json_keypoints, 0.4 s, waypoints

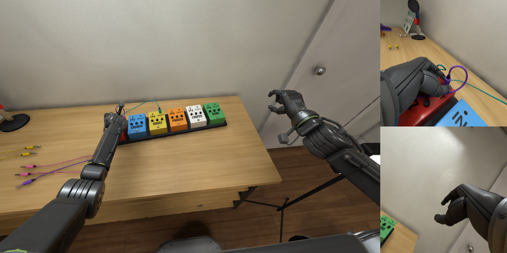R 502 -332 324, 79 8 -61, 61 6 79, 15, tips 13 20 104, 13 59 105, 5 36 62, -8 34 55, -18 33 50. L 729 305 95, 73 -17 -67, -23 -97 -1, 5, tips 13 -27 104, 13 -52 105, 6 -38 53, -9 -36 47, -18 -35 43. Base. Head -6 49. Camera 131 -10 657, 65 -7 -76, -11 -99 0
{"right": {"points": [407.2, -340.9, 397.1, 491.1, -332.9, 309.8, 512.6, -330.9, 337.8], "thumb": [12.8, 19.6, 104.2], "index": [12.9, 59.1, 105.2], "middle": [5.4, 36.2, 62.0], "ring": [-8.2, 33.6, 55.4], "little": [-17.9, 32.8, 50.1]}, "left": {"points": [641.6, 325.2, 175.3, 725.8, 292.5, 95.3, 731.8, 317.1, 95.5], "thumb": [13.1, -26.8, 104.0], "index": [13.2, -51.8, 105.4], "middle": [5.8, -37.6, 52.7], "ring": [-8.7, -35.9, 46.8], "little": [-18.2, -34.8, 42.7]}, "base": [0.0, 0.0, 0.000], "head": [-0.112, 0.855]}

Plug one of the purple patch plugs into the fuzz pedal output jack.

{"right": {"points": [406.4, -340.8, 397.9, 490.4, -332.9, 310.7, 511.8, -330.8, 338.7], "index": [12.8, 58.9, 105.1], "middle": [5.4, 35.7, 61.9], "ring": [-8.2, 33.3, 55.6], "little": [-17.7, 32.8, 50.2]}, "left": {"points": [646.0, 324.0, 204.1, 725.6, 291.0, 119.3, 732.0, 318.6, 119.4], "thumb": [13.1, -24.3, 104.0], "index": [13.2, -53.2, 105.1], "middle": [5.8, -37.6, 53.7], "ring": [-8.0, -34.4, 48.1], "little": [-17.9, -34.8, 42.7]}, "base": [-0.1, -0.2, 0.000], "head": [-0.114, 0.854]}
